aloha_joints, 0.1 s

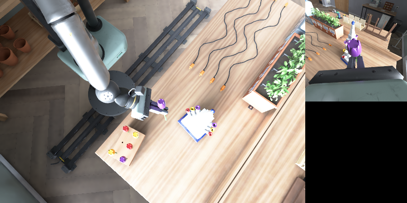R joints 11 7 -8 129 -80 -41 37, 554 -22 325, 78 41 -47, 55 -80 22, 5. Torso joints 540. Base. Camera 632 -172 1038, -18 20 -96, 77 64 -1
[0.187, 0.116, -0.142, 2.259, -1.398, -0.716, 0.648, 0.04, 0.540, 0.000, 0.000, 0.000]

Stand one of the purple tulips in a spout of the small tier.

[0.115, 0.123, -0.082, 2.225, -1.299, -0.635, 0.624, 0.00, 0.540, 0.000, 0.000, 0.000]
